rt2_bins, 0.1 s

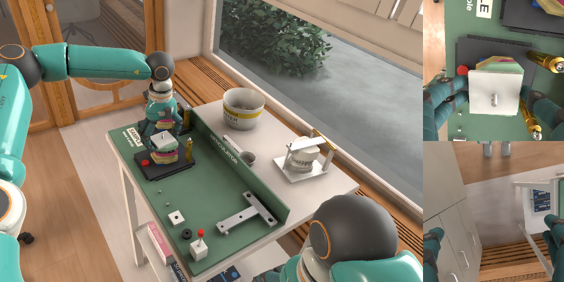R 436 -55 1081, 0 0 -100, 0 100 0, 126, tips 0 -75 146, 12 74 147, -12 74 147. L 426 529 958, 0 0 -100, 97 22 0, 65, tips 0 42 145, 12 -40 147, -12 -40 147. Camera 238 -143 1553, 35 68 -65, 91 -40 7

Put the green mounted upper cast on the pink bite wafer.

0 128 128 128 128 128 128 0 128 128 128 128 128 128 128 128 128 128 128 132 128 128 127 113 128 130 128 128 127 128 128 127 128
